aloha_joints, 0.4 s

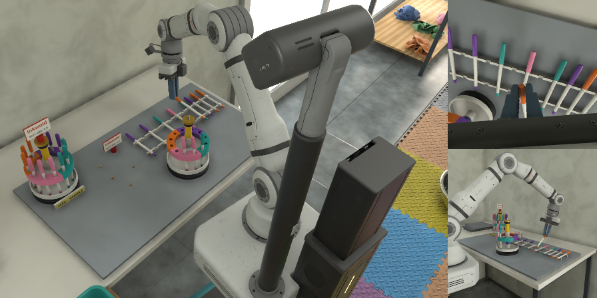R joints 9 39 85 5 70 -39, 615 -65 109, -22 12 -97, 45 -87 -21, 9. Torso joints 402. Base. Camera -361 610 1033, 51 -49 -70, -64 -76 6
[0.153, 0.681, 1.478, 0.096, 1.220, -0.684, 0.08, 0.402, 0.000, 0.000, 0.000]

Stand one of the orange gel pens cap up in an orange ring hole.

[0.200, 0.513, 1.659, 0.308, 1.146, -1.044, 0.06, 0.402, 0.000, 0.000, 0.000]
